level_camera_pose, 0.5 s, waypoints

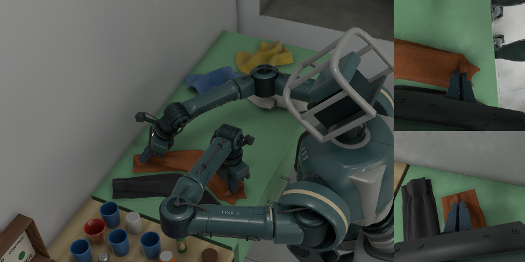R -279 1365 1343, -57 82 1, 1 0 100, 3. L -7 1369 1201, 0 100 -1, 57 -1 -82, 4. Base. Camera 2174, -6 68 73, 100 8 0
R430841586443582501501500600003 L498842550500600499557499418004 B500500500

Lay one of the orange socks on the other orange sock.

R430842586443582500500500600045 L499843549500600499557499418056 B501500500
